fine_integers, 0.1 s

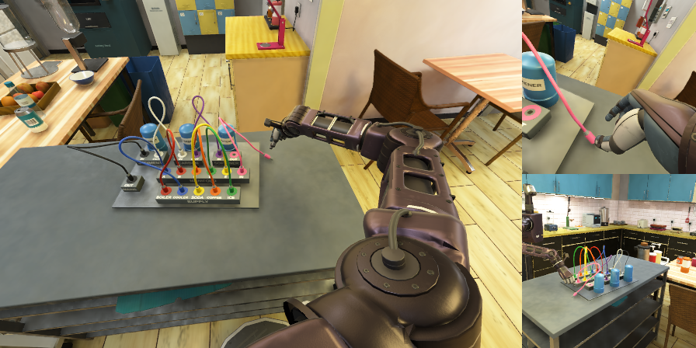R 563 -417 93, 22 28 -94, 77 -64 -2, 16, tips 12 19 104, 13 59 106, 5 37 62, -8 34 55, -18 33 50. Base. Head -36 49. Camera 115 -49 584, 54 -38 -75, -58 -81 0
56319,-41728,9259,-26600,-12438,-4770,1612,1234,1920,10447,1258,5928,10559,497,3656,6205,-834,3361,5545,-1815,3316,4964,0,0,0,-6213,8513

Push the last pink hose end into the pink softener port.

57006,-41164,8224,-27789,-12283,-2980,1608,1219,1907,10447,1246,5824,10552,483,3664,6195,-838,3354,5547,-1815,3324,4934,11,15,-1,-6221,8510
